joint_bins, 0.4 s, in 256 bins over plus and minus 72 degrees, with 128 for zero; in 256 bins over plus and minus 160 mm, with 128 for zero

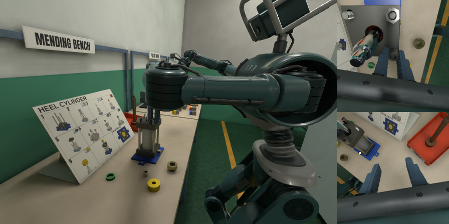R joints 105 74 -88 117 -78 63 -2, 468 -240 309, 45 45 -77, 71 -71 0, 49. L joints 90 25 -86 95 -90 94 -33, 457 64 190, 0 0 -100, -97 24 0, 17. Torso joints 400. Base. Camera 255 674 430, 22 -93 -30, -97 -24 5

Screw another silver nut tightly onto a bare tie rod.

128 128 128 128 128 128 128 114 128 128 128 128 128 128 93 0 128 128 128 128
